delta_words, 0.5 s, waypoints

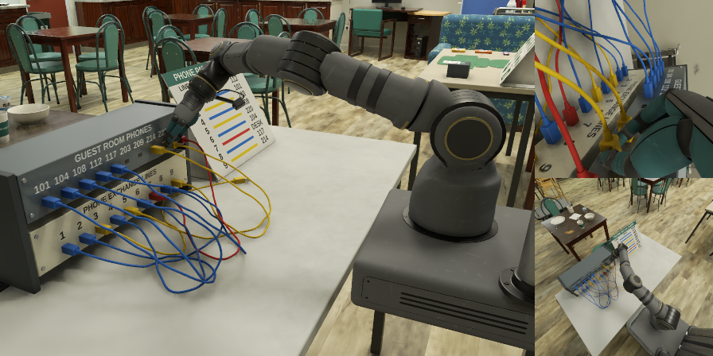R -209 333 989, -51 84 16, -32 -2 -95, 3, tips 15 29 104, 13 51 105, 6 38 52. Base. Camera 1312, 0 39 92, 100 0 0

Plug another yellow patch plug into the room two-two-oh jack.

R left 8 down 2 away 5 tipaway 0 close 3t502528486i506471484m500500500 B500500500
